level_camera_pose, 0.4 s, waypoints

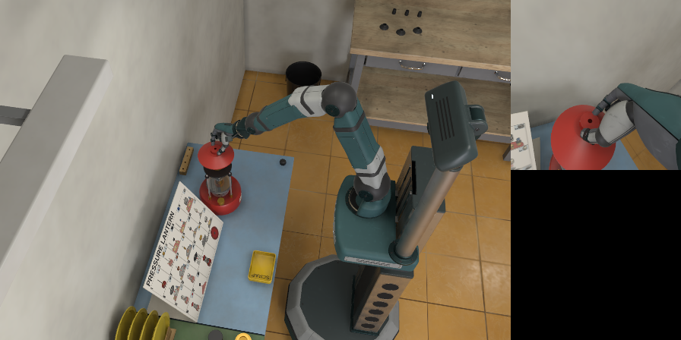R -147 1418 1114, -36 91 -22, -53 0 85, 19, tips 17 23 124, 15 70 125, 6 45 63. Base. Camera 1763, 0 81 58, 100 0 0
R463854528464591478447500585019t500500500i500500500m500500500 B500500500

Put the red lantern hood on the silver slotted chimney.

R463860528464591478447500585005t500514497i502486497
